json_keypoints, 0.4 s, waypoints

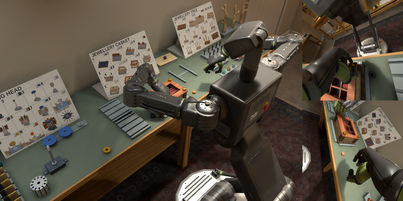R 371 -287 128, 2 0 -100, 66 75 1, 16, tips 17 25 107, 17 69 108, 7 43 74, -10 40 66, -22 39 60. L 415 91 80, 0 2 -100, 90 44 1, 6, tips 20 -33 106, 18 -62 108, 7 -45 63, -10 -43 56, -22 -42 51. Base. Camera -391 886 1125, 56 -50 -67, -67 -74 -1
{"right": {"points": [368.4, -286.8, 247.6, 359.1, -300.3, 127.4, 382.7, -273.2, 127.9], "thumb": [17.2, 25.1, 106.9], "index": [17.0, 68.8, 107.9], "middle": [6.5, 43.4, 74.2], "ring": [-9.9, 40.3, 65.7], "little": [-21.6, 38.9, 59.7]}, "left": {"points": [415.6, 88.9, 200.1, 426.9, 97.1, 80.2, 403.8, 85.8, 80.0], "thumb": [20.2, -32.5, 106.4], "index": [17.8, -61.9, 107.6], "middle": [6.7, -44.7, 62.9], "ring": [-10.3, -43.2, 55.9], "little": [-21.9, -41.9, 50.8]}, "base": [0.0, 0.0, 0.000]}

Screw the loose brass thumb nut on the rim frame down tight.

{"right": {"points": [369.3, -287.8, 247.7, 359.5, -301.0, 127.4, 383.2, -273.7, 128.0], "index": [16.6, 69.4, 107.6], "middle": [6.5, 43.3, 73.7], "ring": [-10.0, 40.4, 65.4], "little": [-21.4, 38.8, 59.6]}, "left": {"points": [414.5, 89.9, 199.8, 424.0, 96.3, 79.9, 406.0, 87.5, 79.7], "thumb": [16.0, -40.2, 102.5], "index": [19.9, -51.6, 101.5], "middle": [6.8, -44.7, 62.8], "ring": [-10.5, -43.5, 55.8], "little": [-21.3, -41.4, 51.4]}, "base": [-0.1, -0.2, 0.000]}
